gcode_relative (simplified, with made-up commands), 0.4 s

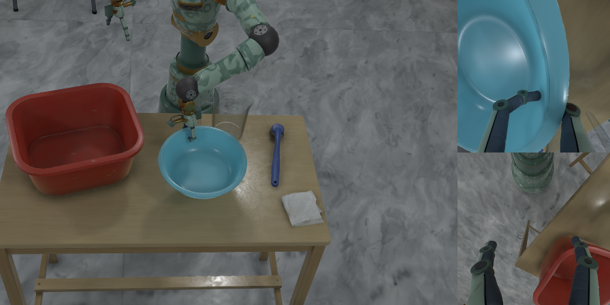R 324 -1 252, 0 0 -100, -3 100 0, 83, tips 0 -50 96, 0 49 97. L 372 407 129, 5 19 -98, -24 -95 -20, 0, tips 0 12 99, 0 3 87. Camera 1210 1283 1399, -52 -45 -73, -73 68 10

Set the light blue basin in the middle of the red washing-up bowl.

T2 G91 G1 X22.3 Y-41.1 Z79.6 A0.3 B-0.4 C-13.9 S0.0
